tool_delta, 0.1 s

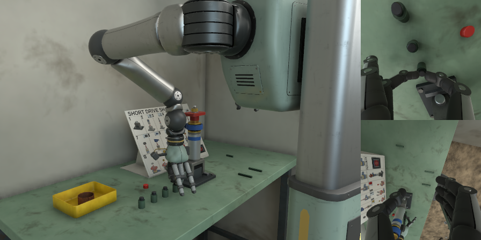R 302 144 1264, 0 100 0, 90 0 -43, 63, tips 0 -41 144, 23 40 146, 0 40 146, -23 39 147. L -15 391 978, 0 100 -1, -46 1 89, 9, tips 0 16 129, 23 -92 138, 0 -10 131, -23 -90 139. Base. Camera 423, 0 16 99, 100 0 0

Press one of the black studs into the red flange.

R500500500500500500501t500500500i500500500m500500500r500500500 L500500492500500500491t500496498i500504503m500508496r500506504
